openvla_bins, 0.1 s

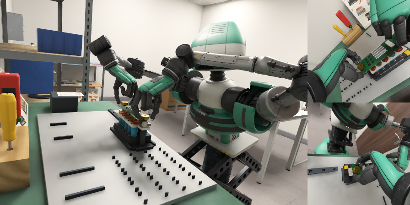R -111 -4 753, -13 96 24, 99 14 -2, 32, tips 15 23 124, 24 70 125, 6 70 125, -10 41 66, -21 39 59. L -23 41 618, -12 97 23, 90 1 43, 29, tips 15 -25 124, 24 -69 126, 6 -69 125, -10 -40 66, -22 -39 60. Base. Camera 313, 13 -96 -24

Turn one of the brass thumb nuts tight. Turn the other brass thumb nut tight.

128 128 128 128 128 128 60 128 128 128 128 128 128 128 128 128 128 128 128 128 128 128 128 128 128 128 128 128 77 128 128 128 128 128 128 128 128 128 128 128 128 128 128 128 128 128 128
